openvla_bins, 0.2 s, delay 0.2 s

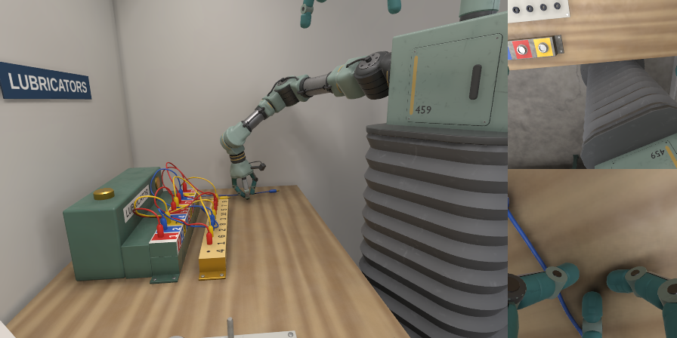R -24 100 1165, 23 89 39, -74 42 -53, 23, tips 0 -22 146, 14 15 144, -14 8 146. L 131 -249 445, 3 97 23, -48 -19 86, 142, tips 0 82 147, 71 -41 147, -71 -41 147. Base. Camera 384, -3 -97 -23

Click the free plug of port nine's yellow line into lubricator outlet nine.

122 117 125 128 136 128 46 128 128 128 129 127 129 126 129 128 128 128 128 128 128 128 255 128 128 128 128 128 128 128 128 128 128 128 128
